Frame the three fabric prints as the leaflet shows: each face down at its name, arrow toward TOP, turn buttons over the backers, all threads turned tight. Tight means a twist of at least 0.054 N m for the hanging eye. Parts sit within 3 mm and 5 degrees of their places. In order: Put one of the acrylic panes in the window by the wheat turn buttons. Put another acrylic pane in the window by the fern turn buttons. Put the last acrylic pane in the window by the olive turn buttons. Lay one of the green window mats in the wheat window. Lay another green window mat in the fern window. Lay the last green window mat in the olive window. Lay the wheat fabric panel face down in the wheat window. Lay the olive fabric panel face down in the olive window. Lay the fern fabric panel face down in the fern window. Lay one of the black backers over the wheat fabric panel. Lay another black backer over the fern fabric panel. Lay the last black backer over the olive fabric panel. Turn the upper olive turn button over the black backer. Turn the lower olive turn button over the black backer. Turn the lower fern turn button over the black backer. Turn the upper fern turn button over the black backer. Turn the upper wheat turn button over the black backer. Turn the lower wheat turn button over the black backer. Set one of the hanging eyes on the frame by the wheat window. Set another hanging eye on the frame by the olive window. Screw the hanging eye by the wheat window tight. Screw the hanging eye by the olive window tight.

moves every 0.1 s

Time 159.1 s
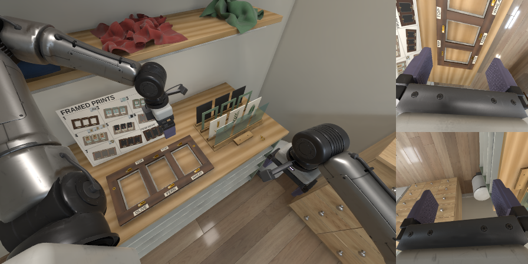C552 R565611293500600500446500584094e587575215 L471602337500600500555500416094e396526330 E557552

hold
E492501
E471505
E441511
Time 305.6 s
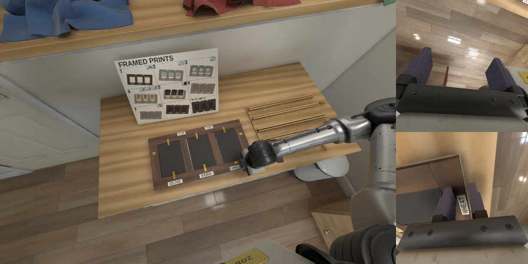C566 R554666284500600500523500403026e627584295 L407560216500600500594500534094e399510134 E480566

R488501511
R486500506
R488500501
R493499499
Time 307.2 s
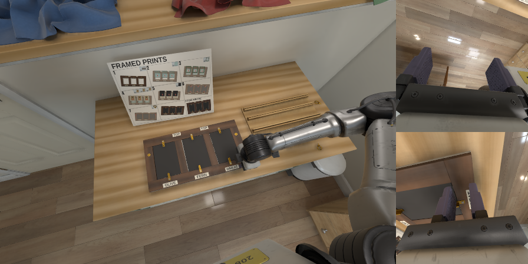C566 R549661287500600500523500403026e624583298 L407559216500600500594500534094e400510134 E480566

B495447482
B496441479
B496437477
B496436477
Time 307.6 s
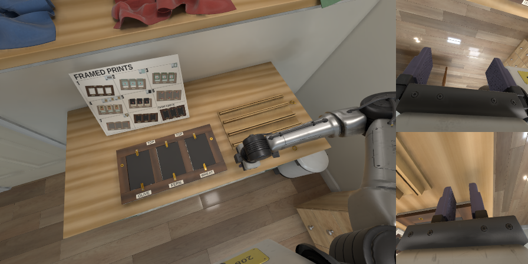C566 R549661287500600500523500403026e623583298 L407560216500600500594500534094e399510134 E480566

B498438478
B500443479
B500450482
B500460485
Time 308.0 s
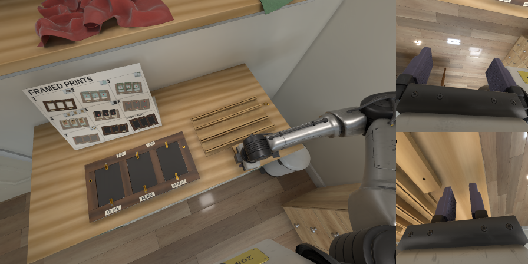C566 R549661287500600500523500403026e623583298 L407560216500600500594500534094e399510134 E480566

B501472489
B501485494
hold
hold
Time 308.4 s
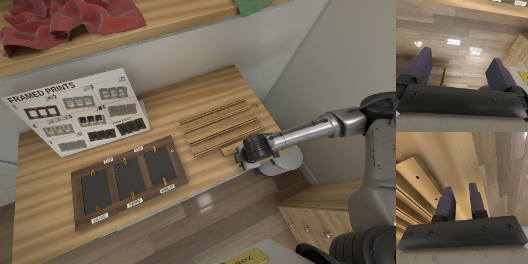C566 R549661287500600500523500403026e623583298 L407560216500600500594500534094e399510134 E480566

hold
hold
hold
hold
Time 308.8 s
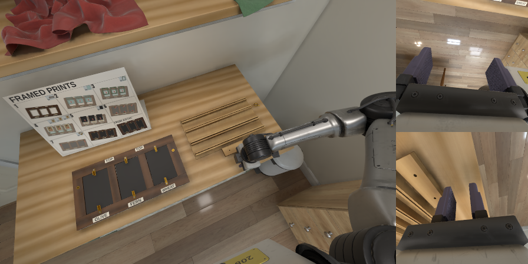C566 R549661287500600500523500403026e623583298 L407560216500600500594500534094e399510134 E480566

hold
hold
R502500505500505500490 L498503499500500500460
R504499510500512500500 L494508498500500500460
R508495515500523500500 L489515496500500500460
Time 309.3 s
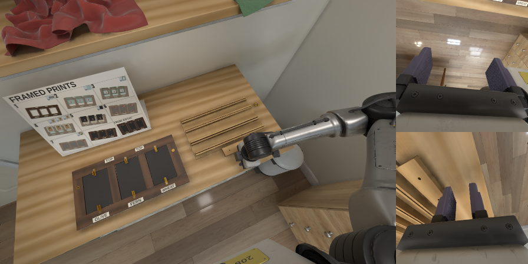C566 R550661289500600500515500401025e625583297 L406561215500600500594500534094e399511134 E480566

R513492518500532500500 L485521494
R518492520500538500500 L479529492
R520493521500541500500 L473536490500500500460
R522495519500543500500 L468543488500500500460
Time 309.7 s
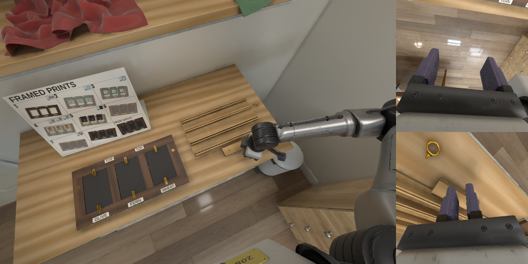C566 R557658297500600500461500408016e632580291 L397573212500600500594499534068e396518131 E480566

R522497517500543500500e516491486 L465548488500500501460
R522501515500542500500 L467550490500500501461
R519504514500541500500 L471549493
R517510512500536500500 L478547500
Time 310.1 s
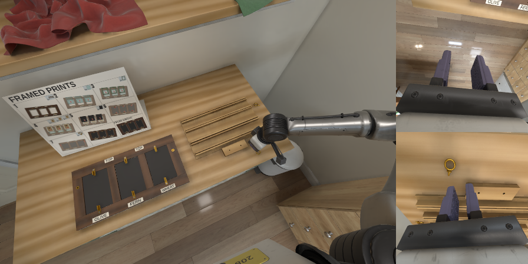C566 R566658304500600500414500448016e638577285 L383594208501600501594499534033e392524130 E480566

R515514512500529500500 L486547508
R511513510500519500500 L497546518
R507509507500509500500 L506544526
R504505504501503500500 L514542533
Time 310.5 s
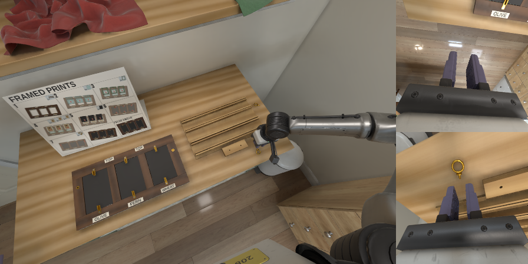C566 R571663308500600500403500477016e639578284 L381614215500600500594500534020e380534140 E480566

L520540538
L522536537
L520532534
L516526527
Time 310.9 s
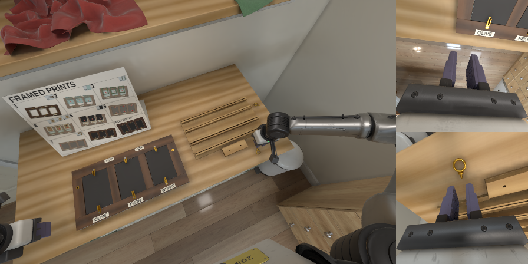C566 R571663309500600500403500478016e639578284 L390630230500600500594500534020e368557156 E480566

L512521521
L508513514
L505508509
L502504504
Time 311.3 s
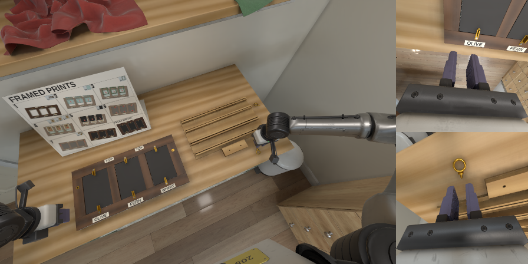C566 R571663308500600500403500477016e639578284 L394636237500600500594500534020e366570163 E480566

hold
hold
hold
hold
R499505500 L505499506501500498500
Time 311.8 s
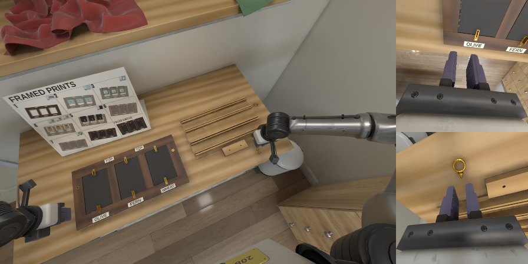C566 R571663308500600501403500477016e639578284 L394637238500600501594500534020e366570163 E480566

R499511500499501500500 L513499512502500495500
R499516500 L525498521504499491500
R500517500 L536497528505499487500
R500514500 L545495532506499484500
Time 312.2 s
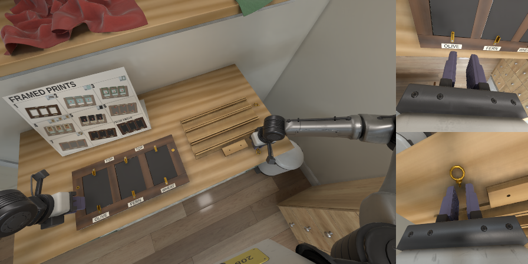C566 R571670308500600499402500478016e637581285 L406636247516599507592483535020e365579169 E480566

R500510500500500500484 L550494534507499483500
R500505500 L553493533507499483500e505532531
L554492531507499483500
L555491529507499483500
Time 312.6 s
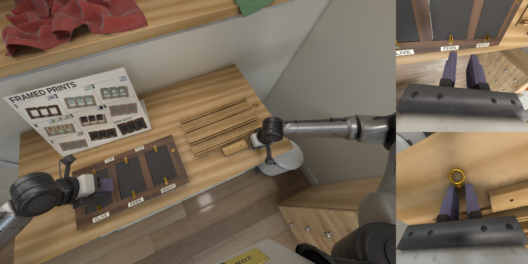C566 R571672308500600500402500478011e636583286 L429633261539590517584457533020e368594182 E480566

L555491528507499483500
L555491528507499483500
L555490527507499483500
L555489525506500483500
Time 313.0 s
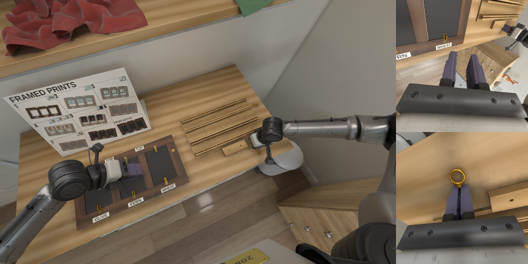C566 R571672308500600500402500478003e636583286 L453629273560576526570434528020e375609197 E480566

L555489524506500484500
R500495500 L554490522505499486500
R500487500 L553494519504499490500
R499477500500501500500 L548503517503500494500
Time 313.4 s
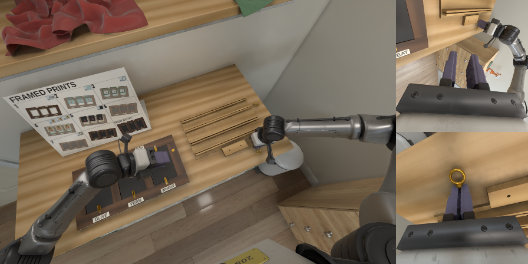C566 R571669308500600499402500478003e637582285 L477625282573562530557421524020e387622211 E480566

R496469499500503501500 L541510516
R485468497497510505500 L529513511
R472472494494518509500e498493504 L518512506
R456479491490527512500e490500512 L507507502
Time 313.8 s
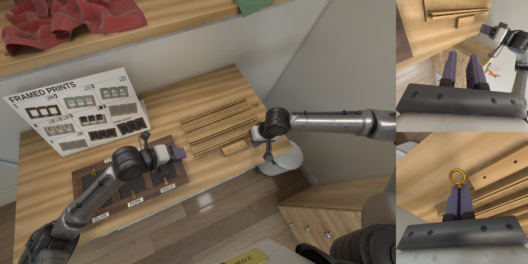C566 R562656307490599495400490498003e638578285 L488630286573561530556420523020e398629219 E480566

R445483489487533515500e486506515 L501502501
R441485488484536516500e483509516
R441485488481536515500e482511516
R441485488478536514500e480513516
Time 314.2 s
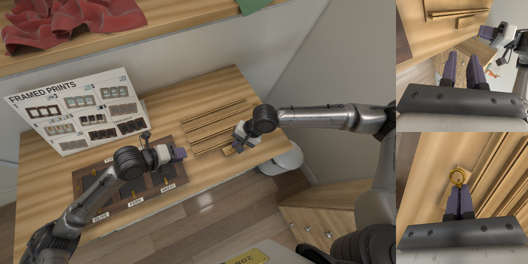C566 R537649301463591483418477553003e631581292 L488630287573561531556421523020e398629219 E480566

R441485488476534513500e478514516
R442486487475531512500
R443487487475528510500
R447490486480521508500
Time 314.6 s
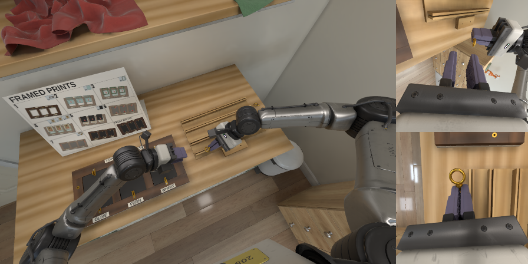C566 R513643296440576474453493588003e621588298 L488630287573561531556421523020e398629219 E480566

R453494485486514505500
R465497488493507503500
R478499492e482505509
R490500496500501500500
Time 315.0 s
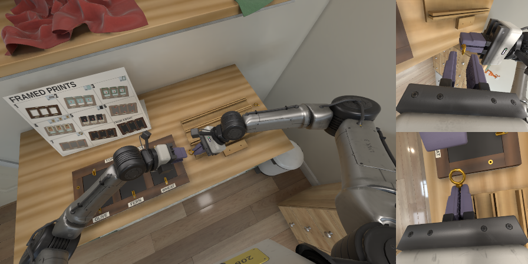C566 R499642291435571473461500592003e610593303 L488630287573561531556421523020e398629219 E480566

L501500500
hold
hold
L504504502501501499500
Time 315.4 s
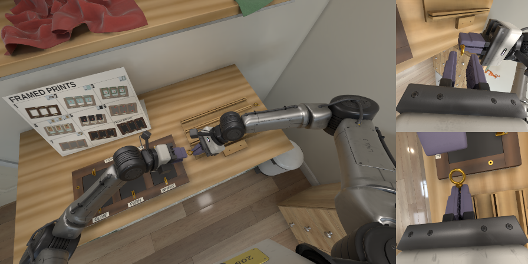C566 R499642291435571473462500592003e609593304 L488630287573561531556420523020e398629219 E480566

L508507503502501499500
L511509504502502499500
L512510505
L510509505
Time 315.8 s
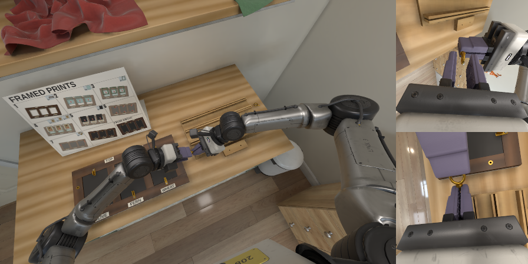C566 R499642291435571473462500592003e609593304 L493634289575559530556419520020e402632220 E480566

L508506503
L504503502
hold
L500500500
L500500500501500500480
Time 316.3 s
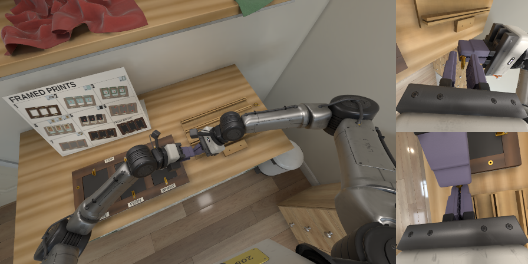C566 R499642291435571473462500592003e609593304 L494636289575559530556419520020e404633221 E480566

hold
hold
hold
hold
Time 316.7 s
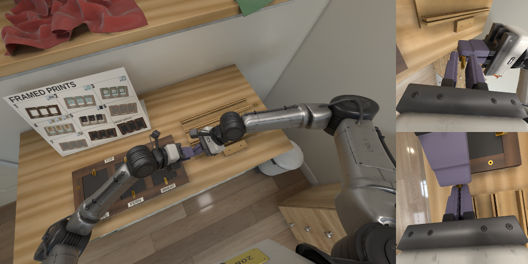C566 R499642291435571473462500592003e609593304 L495636289575559531556419519012e404633221 E480566

hold
hold
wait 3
R500500500500500501515
hold
